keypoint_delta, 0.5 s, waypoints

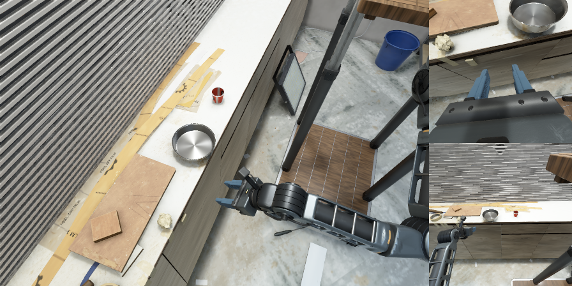R 30 754 316, -65 67 37, 45 -5 89, 50. Camera 1691, 0 83 55, 100 0 0

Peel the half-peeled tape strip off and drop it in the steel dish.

R463558431485480493479484496
